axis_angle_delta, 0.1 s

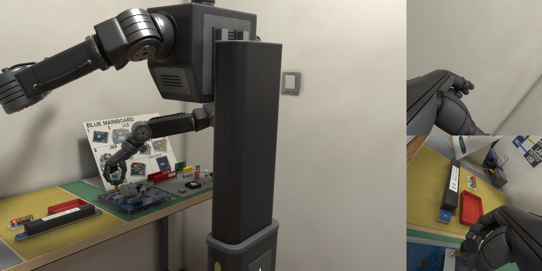R 429 36 896, 0 0 -100, 49 87 0, 18, tips 14 22 104, 20 53 105, 5 54 105, -9 36 47, -18 35 42. L 583 74 1306, -12 -98 18, -96 7 -27, 81, tips 13 10 103, 18 -89 104, 3 -89 105, -11 -90 102, -24 -88 86. Base. Camera -622 763 1330, 64 -74 -21, -75 -66 2

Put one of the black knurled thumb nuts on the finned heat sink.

right position: 0.0 0.0 -0.3; rotation: 0.35 -0.78 -0.52 0.4; gripper: 0.4; thumb: 0.1 1.2 -0.3; index: -0.1 -0.6 -0.2; middle: 0.0 -0.7 -0.3; ring: 0.0 0.0 0.0; little: 0.0 0.0 0.0
left position: 0.0 -0.1 0.0; rotation: 0.67 -0.73 0.11 0.1
base: 0.0 0.0 0.0
